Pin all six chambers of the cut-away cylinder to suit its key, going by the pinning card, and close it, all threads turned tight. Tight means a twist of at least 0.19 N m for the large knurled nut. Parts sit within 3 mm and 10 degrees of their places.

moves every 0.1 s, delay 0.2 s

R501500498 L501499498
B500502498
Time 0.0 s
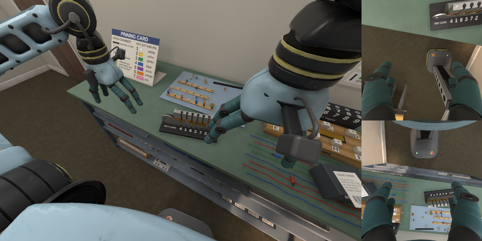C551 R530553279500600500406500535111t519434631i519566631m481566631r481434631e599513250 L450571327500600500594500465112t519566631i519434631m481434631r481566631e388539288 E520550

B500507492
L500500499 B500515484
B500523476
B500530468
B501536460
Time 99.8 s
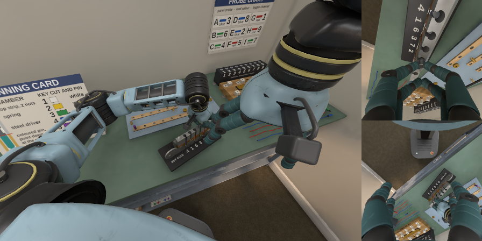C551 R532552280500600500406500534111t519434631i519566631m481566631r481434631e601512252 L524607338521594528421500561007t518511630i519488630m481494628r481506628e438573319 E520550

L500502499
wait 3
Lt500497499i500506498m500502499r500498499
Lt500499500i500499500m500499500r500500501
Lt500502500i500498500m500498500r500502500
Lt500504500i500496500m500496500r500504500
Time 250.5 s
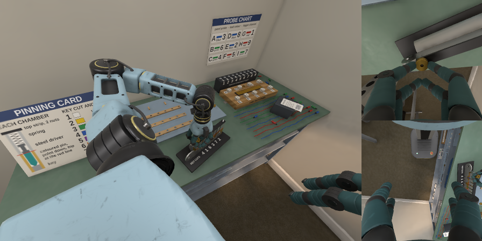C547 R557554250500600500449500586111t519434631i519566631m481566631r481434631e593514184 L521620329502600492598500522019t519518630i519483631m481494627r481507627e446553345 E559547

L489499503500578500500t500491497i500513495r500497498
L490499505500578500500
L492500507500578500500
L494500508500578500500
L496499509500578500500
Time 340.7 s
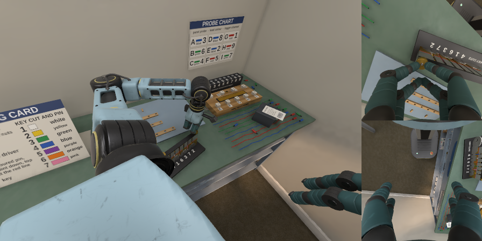C547 R557553251500600500448500586111t519434631i519566631m481566631r481434631e593513185 L515618348494600504449501414007t519512628i519489629m481496630r481505630e442563342 E559547

L499505499500507501500
L499505500500514501500
L500506501500519501500
L500506501500520501500
L500506500500516501500
hold
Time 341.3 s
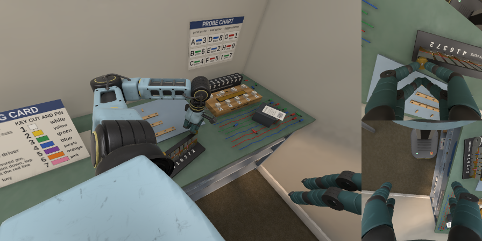C547 R557553251500600500448500586111t519434631i519566631m481566631r481434631e593513185 L515618349494600505440501420007t519512628i519489629m481496630r481505630e442563342 E559547

hold
hold
hold
Li500528483m500530478r500470479
Lt499493497i500517491m500517488r500483488
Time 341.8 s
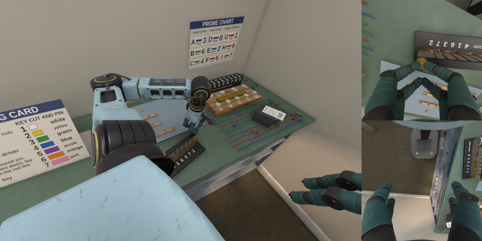C547 R557553251500600500448500586111t519434631i519566631m481566631r481434631e593513185 L516618349495600506430501429007t519512628i519488629m481496630r481505630e442563342 E559547

Lt499511502i500493500m500490499r500510499
Lt499524503i500476502m500471501r500530501
Lt499528504i500471503m500468502r500532502
Lt500529502i500469502
L498501499t500512500i500487500
Lt500506500i500497500
Li500503501
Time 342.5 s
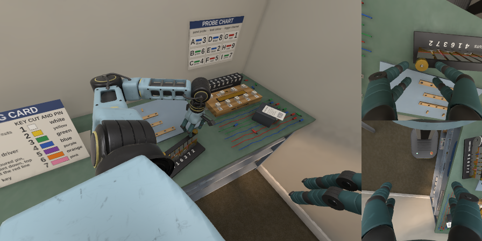C547 R557553251500600500448500586111t519434631i519566631m481566631r481434631e592513185 L515620349494600505429500429057t518537631i519464631m481467631r481534631e442563342 E559547

Lt500500501i500503500
hold
Lt500499501
L499500499t500499500
L499495499t500498500
L499487499
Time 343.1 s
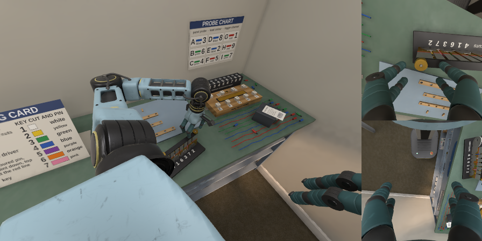C547 R557553251500600500448500586111t519434631i519566631m481566631r481434631e592513185 L515620349494600505429499430062t518541631i519462631m481463631r481538631e442563342 E559547

L498477497t500498500
L497469494
L493462488
L489459483500500501500
L487460481
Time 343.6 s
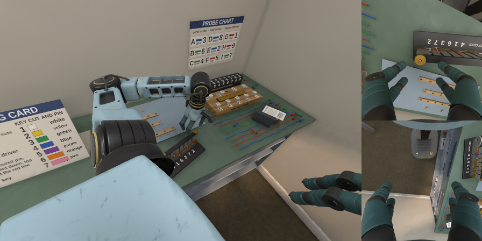C547 R557553250500600500448500586111t519434631i519566631m481566631r481434631e592513184 L514613348494600506429500429060t518539631i519462631m481463631r481538631e441564341 E559547

L487465482
L489472485e499498500
L492479488e499495501
L495487492e498495501
Le499496501
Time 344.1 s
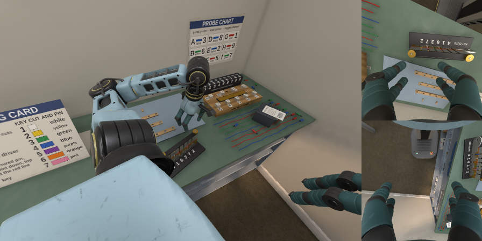C547 R557553251500600500448500586111t519434631i519566631m481566631r481434631e593513185 L510599342494600506429500430060t518538631i519462631m481462631r481538631e441567340 E559547

hold
hold
hold
hold
hold
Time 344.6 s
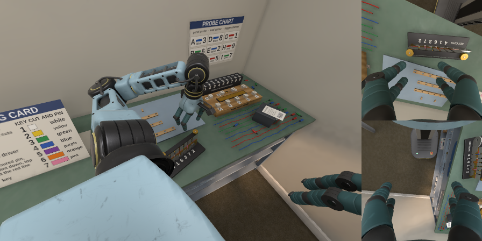C547 R557553251500600500448500586111t519434631i519566631m481566631r481434631e593513185 L509597341493600506429499430060t518538631i519462631m481462631r481538631e440566341 E559547

hold
hold
hold
hold
hold
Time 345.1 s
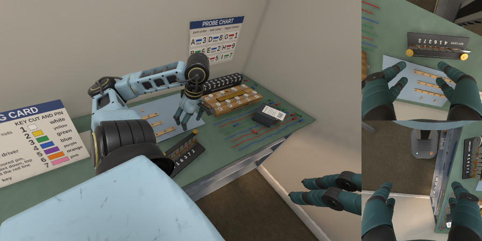C547 R557553251500600500448500586111t519434631i519566631m481566631r481434631e593513185 L509597341493600506429499430060t518538631i519462631m481462631r481538631e441566341 E559547

done
